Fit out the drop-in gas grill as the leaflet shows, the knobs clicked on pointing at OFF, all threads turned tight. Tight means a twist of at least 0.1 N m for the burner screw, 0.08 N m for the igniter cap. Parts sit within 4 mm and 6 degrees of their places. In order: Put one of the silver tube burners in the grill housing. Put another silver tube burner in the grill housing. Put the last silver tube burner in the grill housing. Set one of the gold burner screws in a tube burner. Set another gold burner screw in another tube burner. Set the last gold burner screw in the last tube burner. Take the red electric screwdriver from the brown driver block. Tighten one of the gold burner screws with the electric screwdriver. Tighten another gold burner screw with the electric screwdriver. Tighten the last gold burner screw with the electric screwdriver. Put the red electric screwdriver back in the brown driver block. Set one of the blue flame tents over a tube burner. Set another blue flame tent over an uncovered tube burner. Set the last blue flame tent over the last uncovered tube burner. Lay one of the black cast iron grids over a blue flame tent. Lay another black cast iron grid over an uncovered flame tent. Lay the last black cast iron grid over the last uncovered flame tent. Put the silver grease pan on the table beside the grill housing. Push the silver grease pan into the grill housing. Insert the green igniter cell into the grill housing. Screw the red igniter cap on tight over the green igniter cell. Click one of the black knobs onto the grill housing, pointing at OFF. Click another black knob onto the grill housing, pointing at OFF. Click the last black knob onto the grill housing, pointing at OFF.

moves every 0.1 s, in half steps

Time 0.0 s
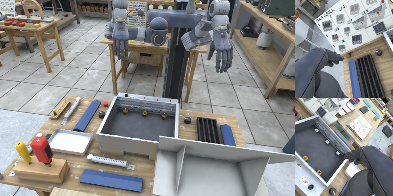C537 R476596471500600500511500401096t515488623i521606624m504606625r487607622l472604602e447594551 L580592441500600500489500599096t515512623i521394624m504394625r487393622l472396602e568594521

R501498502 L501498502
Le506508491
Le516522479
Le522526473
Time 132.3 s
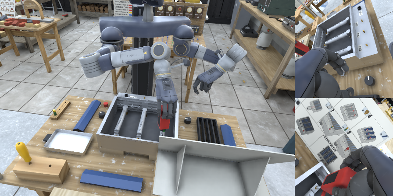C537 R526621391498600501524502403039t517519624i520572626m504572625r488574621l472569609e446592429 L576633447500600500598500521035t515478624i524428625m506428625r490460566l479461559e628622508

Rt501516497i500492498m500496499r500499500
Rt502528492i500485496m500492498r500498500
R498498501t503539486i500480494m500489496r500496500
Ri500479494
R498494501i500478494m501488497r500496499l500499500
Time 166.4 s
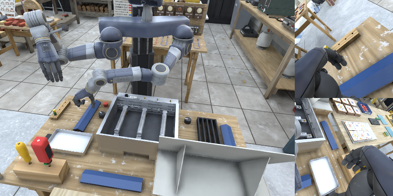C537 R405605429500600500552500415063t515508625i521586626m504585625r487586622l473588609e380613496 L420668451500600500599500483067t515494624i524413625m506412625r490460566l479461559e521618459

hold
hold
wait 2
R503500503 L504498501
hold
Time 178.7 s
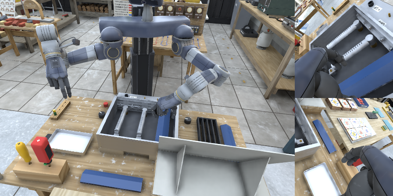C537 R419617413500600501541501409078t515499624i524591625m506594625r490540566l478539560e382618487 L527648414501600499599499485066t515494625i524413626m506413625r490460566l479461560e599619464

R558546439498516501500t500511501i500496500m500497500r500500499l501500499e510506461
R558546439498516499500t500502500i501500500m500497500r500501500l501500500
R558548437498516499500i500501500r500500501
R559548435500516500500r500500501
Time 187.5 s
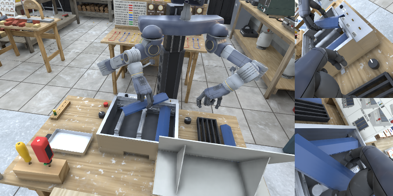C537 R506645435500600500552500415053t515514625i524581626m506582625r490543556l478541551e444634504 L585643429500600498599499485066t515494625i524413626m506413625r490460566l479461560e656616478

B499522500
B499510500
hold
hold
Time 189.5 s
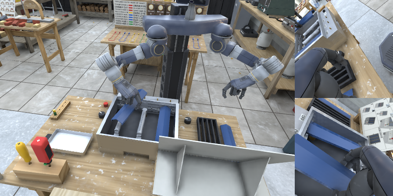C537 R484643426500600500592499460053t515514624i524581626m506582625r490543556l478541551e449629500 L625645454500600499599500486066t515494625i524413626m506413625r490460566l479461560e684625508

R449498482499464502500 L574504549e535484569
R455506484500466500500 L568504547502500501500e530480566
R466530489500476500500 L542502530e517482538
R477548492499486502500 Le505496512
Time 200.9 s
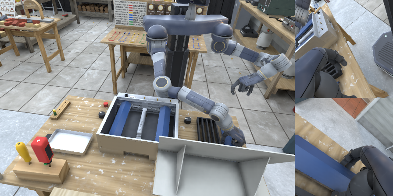C537 R615685405500600500599500486053t515512624i524580625m507580625r490540563l479540556e526631450 L639646463500600500599500486066t515494625i524413626m506413625r490460566l479461560e690622521

Rr500500497l500500498
Rr500500497l500500498
hold
R497496503r500501497l500501498
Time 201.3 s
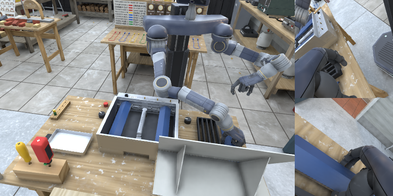C537 R615685405500600500599500486053t515512624i524580625m507580625r490540559l479540554e526631450 L639646463500600500599500486066t515494625i524413626m506413625r490460566l479461560e690622521

R497464503
R498426501
R498400501m499491499r499501499l500501498e494452484
R495394503e496448484
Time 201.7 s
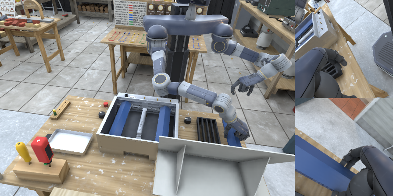C537 R615669405500600500599500486053t515512625i524580625m507580625r490541557l478542552e524626448 L639645463500600500599500486066t515494625i524413626m506413625r490460566l479461560e690622521

R491394504e495448486
R481400503r500501499e489452489
R457416507e465462491
R429434510
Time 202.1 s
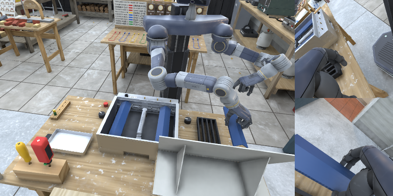C537 R608650405500600499599500486053t515512625i524580625m506580625r490542556l478542551e519616446 L639646463500600500599500486066t515494625i524413626m506413625r490460566l479461560e690622521

R410460511
R401480513
R397492514
R397494514e420514522
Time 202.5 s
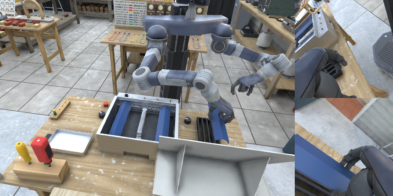C537 R587645408500600499599499485053t515512625i524580625m506580625r490542556l478542551e501618448 L638645463500600500599500486066t515494625i524413626m506413625r490460566l479461560e690622521

R399496513e423512527
R399496515e428512531
R399494515e431510534
R399494513
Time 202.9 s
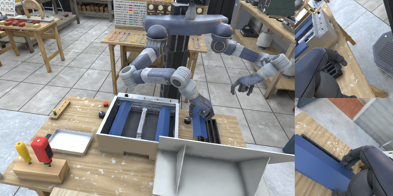C537 R567645410500600499599499486053t515512625i524580625m506580625r490542556l478542551e483620455 L638646463500600500599500486066t515494625i524413626m506413625r490460566l479461560e690622521

R399494513
R399494513
R399494515e447508544
R399494515e448504546
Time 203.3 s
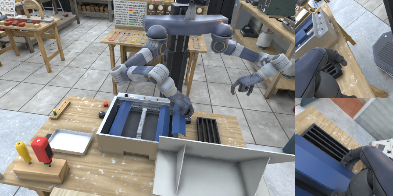C537 R542644413501600499599499486053t515512625i524580625m506580625r490542556l478542551e470624465 L638645463500600500599500486066t515494625i524413626m506413625r490460566l479461560e690622521

R399494513e458504543
R401494513e462504542
R401494513e466504541
R401494513e469500539
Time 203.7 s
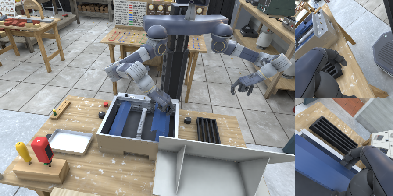C537 R520643415501600499599499486053t515512625i524580625m506580625r490542556l478542551e461625475 L638645463500600500599500486066t515494625i524413626m506413625r490460566l479461560e690622521

R401496513e471496538
R405504514e476498535
R429530510e486514531
R457552507e496526524
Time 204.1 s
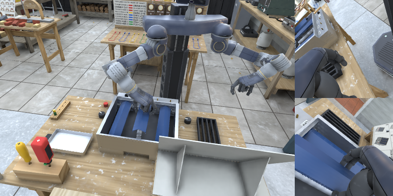C537 R501648418501600500599499486053t515512625i524580625m506580625r490542556l478542551e455627484 L638645463500600500599500486066t515494625i524413626m506413625r490460566l479461560e690622521

R482538504
R497510503
R501498502
hold
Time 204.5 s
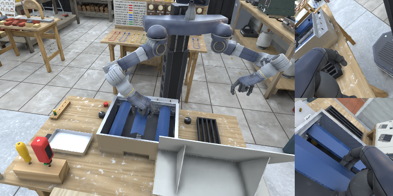C537 R500651418500600500599500486053t515512625i524580625m506580625r490542556l478542551e455629486 L638645463500600500599500486066t515494625i524413626m506413625r490460566l479461560e690622521

hold
R502502501496500501500
R502508501489500501500
R501514502487500503500
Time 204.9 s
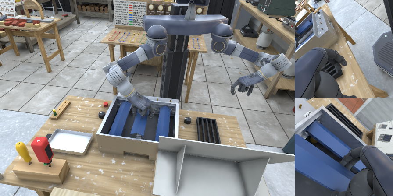C537 R500653417499600495599500486053t515512625i524580625m506580625r490542556l478542551e455631487 L638646463500600500599500486066t515494625i524413626m506413625r490460566l479461560e690622521

R501514504489500501500
R502508509
R501504511
R502512507504500499500
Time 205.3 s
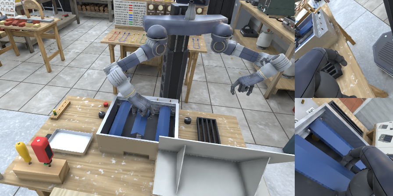C537 R500655418499600492599500486053t515512625i524580625m506580625r490542556l478542551e455634490 L638645463500600500599500486066t515494625i524413626m506413625r490460566l479461560e690622521

R502524501511500499500
R501528498511500499500
R501524498506500500500
R500518500
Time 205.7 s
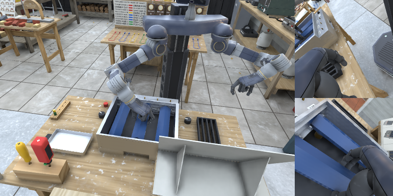C537 R500661418500600498599500486053t515512625i524580625m506580626r490542556l478542551e457635489 L638646463500600500599500486066t515494625i524413626m506413625r490460566l479461560e690622521

R499512502
hold
hold
R501500502t501514498i499493499m500493498
Rt500505500i500498500m500498500e496492499
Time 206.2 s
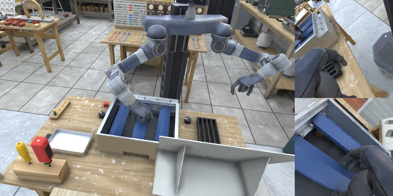C537 R500663418500600498599500486053t515512625i524580625m506580625r490542556l478542551e457636489 L638645463500600500599500486066t515494625i524413626m506413625r490460566l479461560e690622521

Rt500499500i500501500m500501500
Rt500498500i500503500m500503500
R499500502t500497500i500504500m500504500
Rt500497500i500504500m500504500
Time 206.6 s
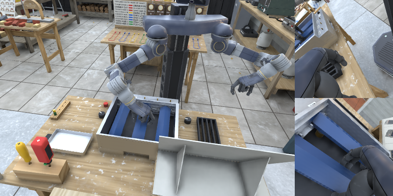C537 R500663418500600498599500486059t514509624i524582625m506582625r490542556l478542551e456635489 L638645463500600500599500486066t515494625i524413626m506413625r490460566l479461560e690622521

Rt500496500i500505500m500505500r500500503l500498504
Rt500498500r500499504l500499503
Rr500498507l501498506
Rt501500500r500500504l500499503
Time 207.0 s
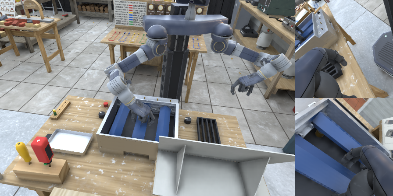C537 R500663418500600498599500486066t514506625i524587625m506587625r490542559l478540554e456635489 L638645463500600500599500486066t515494625i524413626m506413625r490460566l479461560e690622521

R499496502r500500504l500500503
R499478502r500500502l500500502
R501456502r500500502
R501434502r500500502
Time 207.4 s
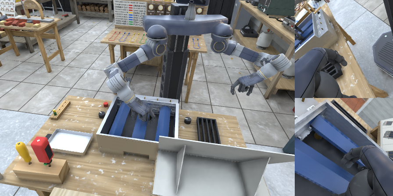C537 R500658418500600498599500486066t515506625i524587625m506587625r490541564l478540558e456633488 L638645463500600500599500486066t515494625i524413626m506413625r490460566l479461560e690622521

R501424502l501500501
R499450502r500499501
R499484502
Rl500500501
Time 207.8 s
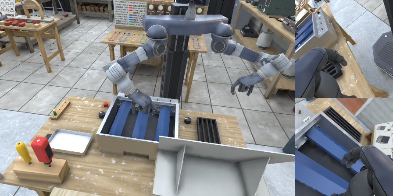C537 R500648418500600498599500486066t515506625i524587625m506587625r490540566l479539559e455629486 L638645463500600500599500486066t515494625i524413626m506413625r490460566l479461560e690622521

hold
hold
hold
R544496499t500505500i500496500m500496500e506494485
R586492496e516494469
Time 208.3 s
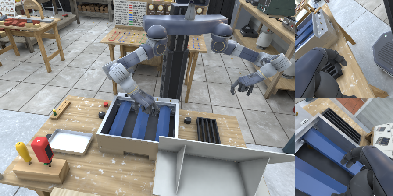C537 R507648417500600498599500486063t515508625i524585625m506585625r490540566l479539560e456628484 L638645463500600500599500486066t515494625i524413626m506413625r490460566l479461560e690622521

R600492496t500501500i500499500m500499500e523496461
R598494497t500506500i499497500m500497500r500500499l500500499
R598492497t500501500i500499500m500499500r500500501l500499500
R598492497t500506500i500496500m500497500r500500499l500500499
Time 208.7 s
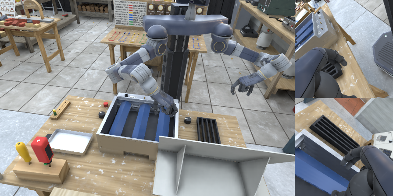C537 R529646416499600498599500486056t515512625i524582625m506583625r490540566l478539559e462627475 L638645463500600500599500486066t515494625i524413626m506413625r490460566l479461560e690622521

R596492496501500498500t500499500i500501500m500500499r500500501l501500500e538488452
R596492496i500501500m500501500e539482452
R596492496m500501500
R598492497500500500500
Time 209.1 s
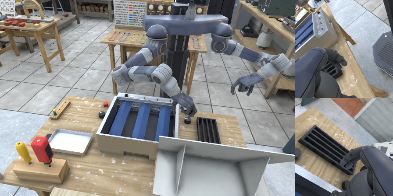C537 R551645415500600499599500486057t515511625i524583625m506583625r490540566l479539559e471624465 L638645463500600500599500486066t515494625i524413626m506413625r490460566l479461560e690622521

R598492497
R596494496e557484457
R594496496e558478460
R594502496
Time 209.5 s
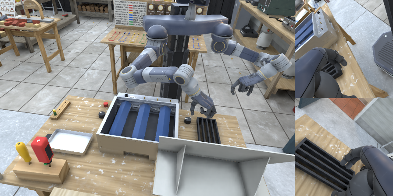C537 R570644414499600500599501486057t515511625i524583625m506583625r490540566l479539559e484620455 L638646463500600500599500486066t515494625i524413626m506413625r490460566l479461560e690622521

R586520496
R573542497
R549562501501500498500
R527574501e515532504
